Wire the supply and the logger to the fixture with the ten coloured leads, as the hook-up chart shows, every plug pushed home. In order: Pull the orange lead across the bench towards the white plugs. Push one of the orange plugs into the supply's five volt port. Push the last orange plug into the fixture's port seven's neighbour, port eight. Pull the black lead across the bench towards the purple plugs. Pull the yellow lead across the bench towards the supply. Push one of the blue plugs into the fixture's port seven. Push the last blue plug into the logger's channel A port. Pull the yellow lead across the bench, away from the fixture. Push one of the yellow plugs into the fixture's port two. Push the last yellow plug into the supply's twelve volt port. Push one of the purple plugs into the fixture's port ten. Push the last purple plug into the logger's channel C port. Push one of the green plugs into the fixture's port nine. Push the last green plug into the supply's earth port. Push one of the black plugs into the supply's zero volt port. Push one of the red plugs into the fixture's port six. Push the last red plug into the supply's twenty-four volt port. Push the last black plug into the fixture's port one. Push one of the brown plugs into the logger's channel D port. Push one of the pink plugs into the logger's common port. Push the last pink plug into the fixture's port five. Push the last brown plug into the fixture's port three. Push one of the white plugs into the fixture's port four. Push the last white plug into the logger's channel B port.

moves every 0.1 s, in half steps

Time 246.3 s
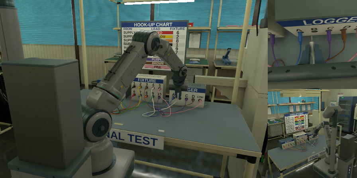C516 R572598542514587547596500471010e513509454

R506532506
R499512503
hold
hold
hold
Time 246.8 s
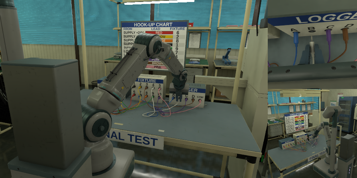C516 R573603543515587548595500470010e514511455

R503498505
R507498512500502500500
R508500518
R508500521
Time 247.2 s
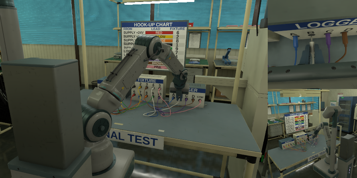C516 R574602545516587547595500469010e514512457

R507500524
R509498527502500499500
R510500533
R511500535
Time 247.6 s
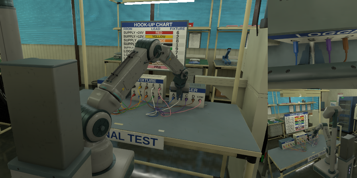C516 R575602549515587546595500469010e515516460

R511500535
R509500523
R504500511e496494500
R500500500
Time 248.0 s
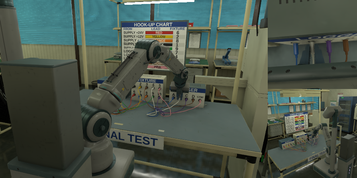C516 R576602549515588546595500469010e515517461

R499500498
hold
R500498500
hold
R500498500502498499518
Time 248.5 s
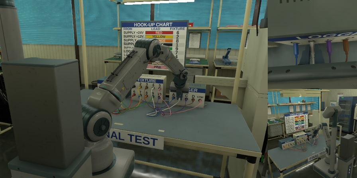C516 R576602549516587547595500469010e514515461

hold
hold
hold
R498498497
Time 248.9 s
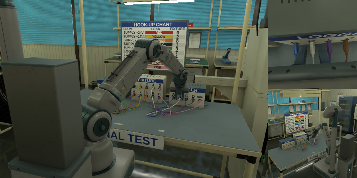C516 R575602549516586548595500469028e514515460

R494480482
R490456467500500500503
R483430447
R477418432498500501506
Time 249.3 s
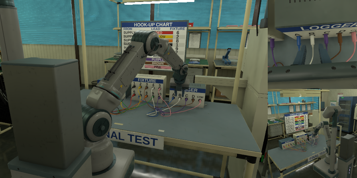C516 R573592541516586548595500469037e511508455

R474410420
R474410416500500500503
R478422427
R481438444
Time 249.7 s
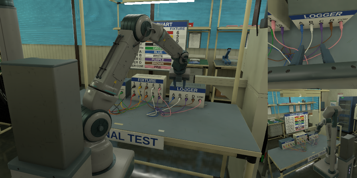C516 R568575526516586548595499469040e502494440

R490468471
R497488490
hold
R500500500
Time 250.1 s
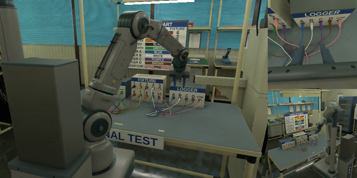C516 R567572523516586548595500469040e499491437

hold
hold
hold
hold
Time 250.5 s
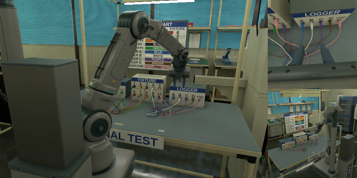C516 R567572523516586548595500469040e499491437

hold
hold
hold
hold
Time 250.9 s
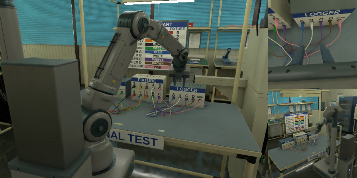C516 R567572523516586548595500469040e499491437

done
